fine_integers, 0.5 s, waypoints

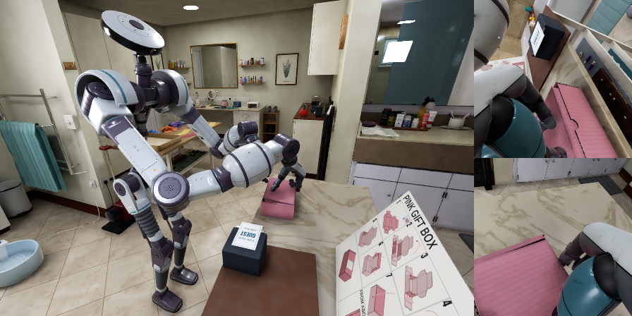R 730 55 80, -29 -2 -96, 73 64 -24, 82, tips 24 -12 153, 22 127 154, 9 55 93. L 628 62 123, 55 9 -83, -14 99 1, 16, tips 21 -33 153, 23 -84 155, 8 -54 93. Base. Camera 835 -812 585, -34 86 -38, 93 36 -3
72953,5483,7952,-12096,-26073,2106,8200,2405,-1168,15268,2154,12672,15371,873,5472,9313,62806,6207,12256,-1729,25411,690,1589,2145,-3273,15289,2268,-8368,15487,806,-5436,9288,0,0,0

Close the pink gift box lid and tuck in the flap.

72813,5349,7524,-12190,-26354,1571,8109,1975,-1049,15265,2156,12738,15377,874,5476,9241,63447,5979,12367,-1716,25750,734,1583,2159,-3284,15290,2254,-8347,15485,799,-5439,9281,-15,-17,-3
